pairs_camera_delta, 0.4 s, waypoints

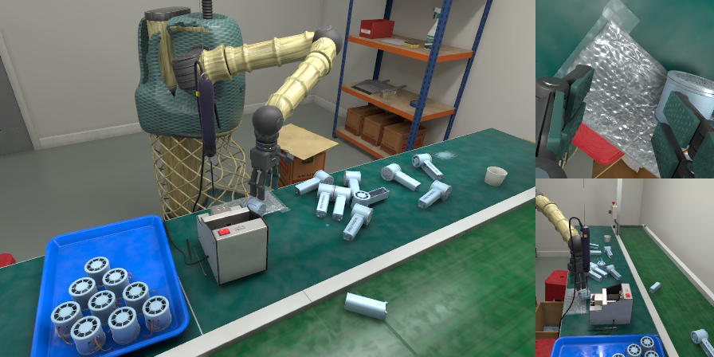R -11 31 1104, -5 84 53, -58 41 -70, 62. Camera 672, 2 -85 -52

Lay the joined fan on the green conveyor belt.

position x=-17 y=+12 z=-41 rotation rx=+3.9 ry=-0.5 rz=-2.7
